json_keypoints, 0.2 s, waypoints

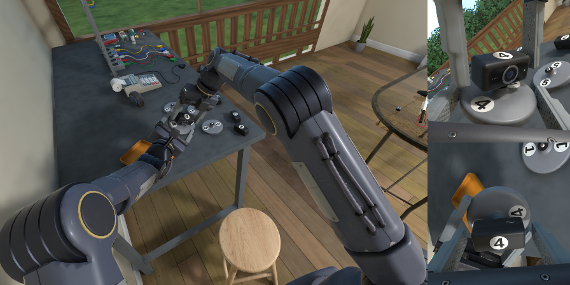R 694 -156 149, 29 49 -82, -14 -83 -54, 80. L 710 -137 120, 66 -74 -13, -63 -45 -64, 89. Camera 177 60 594, 59 -37 -72, -56 -82 -4
{"right": {"points": [658.8, -214.5, 247.8, 701.2, -114.2, 176.6, 686.9, -197.0, 122.0]}, "left": {"points": [630.7, -47.9, 135.3, 675.6, -161.3, 85.2, 744.0, -112.4, 155.1]}}

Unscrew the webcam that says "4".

{"right": {"points": [657.8, -216.1, 246.8, 703.8, -115.9, 177.7, 682.6, -195.5, 120.8]}, "left": {"points": [630.9, -47.9, 135.4, 679.8, -158.6, 89.4, 740.4, -115.1, 151.4]}}
